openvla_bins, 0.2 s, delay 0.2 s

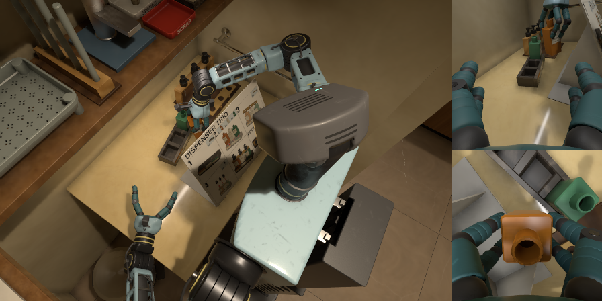R -114 -108 1103, -20 49 85, -34 -84 41, 45, tips 19 -31 131, 19 31 131, -19 30 131, -19 -31 131. L -238 148 959, 9 -86 51, 98 17 11, 112, tips 19 66 131, 19 -66 131, -19 -66 131, -19 66 131. Base. Camera 1099, 4 -44 -90

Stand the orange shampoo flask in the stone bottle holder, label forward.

109 138 122 125 113 103 68 128 128 128 128 128 128 128 128 128 128 128 128 128 128 128 128 128 128 255 128 128 128 128 128 128 128 128 128 128 128 128 128 128 128
